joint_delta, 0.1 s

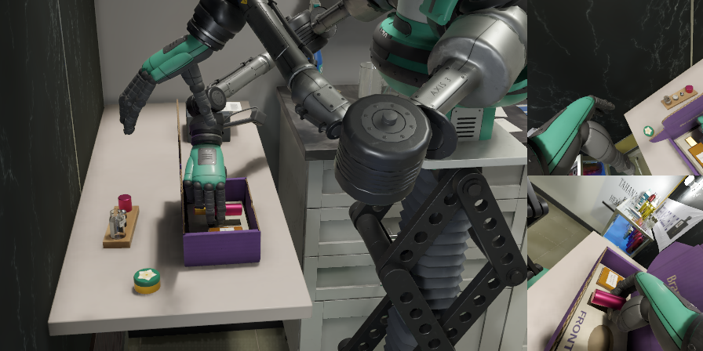R joints 40 44 -67 98 82 -52 -47, 383 -59 36, -1 3 -100, 7 100 3, 2, tips 15 37 123, 24 56 124, 6 53 123, -10 43 56, -22 42 51. L joints 62 44 -53 122 46 -98 60, 456 118 303, -1 0 -100, -100 0 1, 96, tips 15 12 123, 21 -106 124, 4 -106 125, -13 -107 122, -28 -104 102. Torso joints 400. Base. Camera 430 1051 660, -11 -89 -44, -99 12 2

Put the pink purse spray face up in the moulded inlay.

R500500500500500500500506t500497500i500502500m500504500r500499500l500500500 B500500500
